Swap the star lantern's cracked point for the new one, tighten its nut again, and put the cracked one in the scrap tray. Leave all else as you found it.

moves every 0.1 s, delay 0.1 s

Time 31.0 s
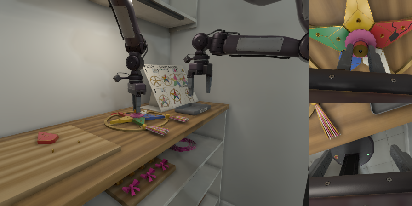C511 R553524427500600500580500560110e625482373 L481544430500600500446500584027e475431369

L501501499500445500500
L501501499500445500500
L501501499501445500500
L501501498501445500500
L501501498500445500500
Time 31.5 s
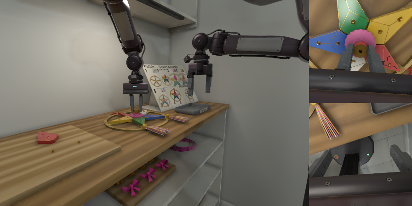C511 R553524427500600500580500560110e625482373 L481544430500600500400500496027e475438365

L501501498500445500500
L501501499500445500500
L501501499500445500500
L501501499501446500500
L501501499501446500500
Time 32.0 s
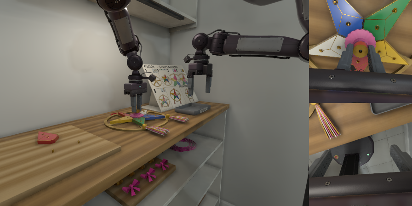C511 R553524427500600500580500560110e625482373 L481544430500600500454500411027e476445362

L501501499500445500500
L501501499500445500500
L501501499501445500500
L501501499501445500500
L501501499500445500500
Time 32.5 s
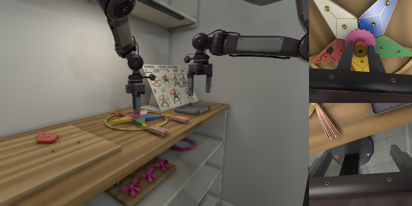C511 R553524427500600500580500560110e625482373 L481544430500600500554500416027e478451359

L501501499501445500500
L501501499501446500500
L501501499500446500500
L501501499500445500500
L501501499501445500500
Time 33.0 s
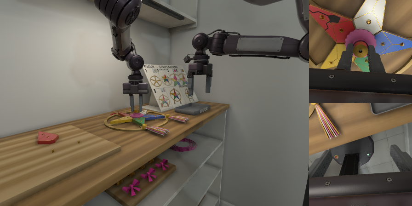C511 R553524427500600500580500560110e625482373 L481544430500600500600500504027e482457357

L501501499501445500500e508508497
L501501499500445500500
L501501499500446500500
L501501499501447500500
L501501499501451500500
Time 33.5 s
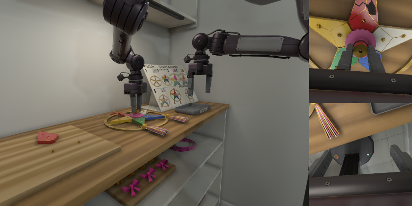C511 R553524427500600500580500560110e625482373 L481544430500600500547500588027e487462354

L502501499500459500511
L502500499500476500500
L502499499
L501498498
hold
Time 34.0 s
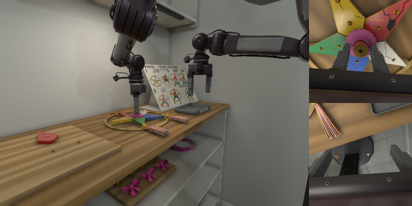C511 R553524427500600500580500560110e625482373 L481544430500600500490500599038e492466352

L500499499
hold
hold
hold
L501499499500518500500
L501499499500537500500
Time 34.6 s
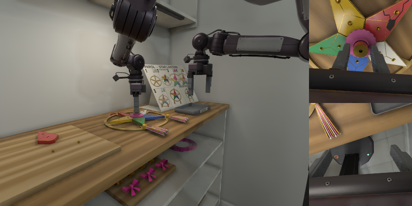C511 R553524427500600500580500560110e625482373 L481544430500600500494500600038e492466352

L500499499500547500500
L501499499500552500500
L500499498500554500500
L501499498500554500500
L501499499500553500500
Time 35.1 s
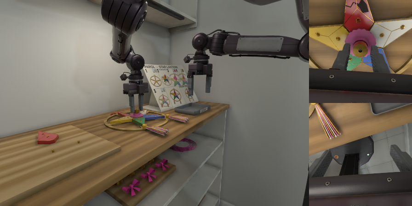C511 R553524427500600500580500560110e625482373 L481544429500600500578500562038e486461354

L501498500500553500500
L500499499499554500500
L500499498499554500500e492485509
L500499499500554500500
L501499499500554500500
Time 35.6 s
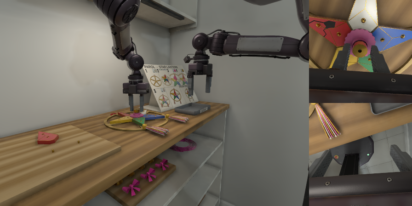C511 R553524427500600500580500560110e625482373 L481544429500600500593500464038e481455357

L501499499500554500500
L501498499500554500500
L501499499500554500500
L500499499500554500500
L500499499500554500500
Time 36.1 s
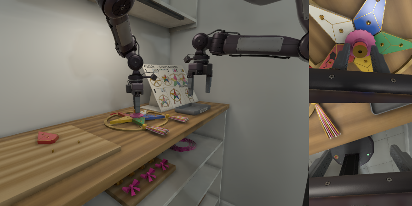C511 R553524427500600500580500560110e625482373 L481544430500600500516500401038e477449360

L501499499500554500500
L501499499500554500500
L501498499500554500500
L501499499500554500500
L501499499500554500500
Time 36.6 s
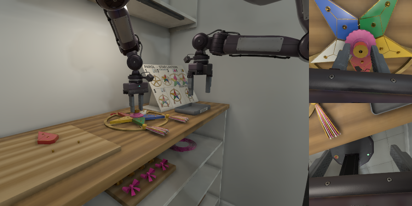C511 R553524427500600500580500560110e625482373 L481544430500600500422500437038e475443363

L501499499500554500500
L501499499500554500500
L500499498500554500500
L500498499500554500500
L501499499500554500500
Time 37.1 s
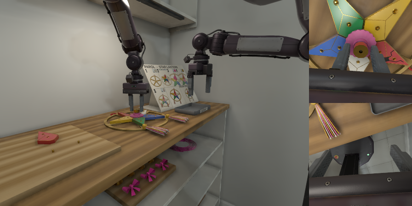C511 R553524427500600500580500560110e625482373 L481544429499600500406500535038e474437366

L501499499500554500500
L500499499500554500500
L501499499500553500500
L501499499500547500500
L501499499500538500500
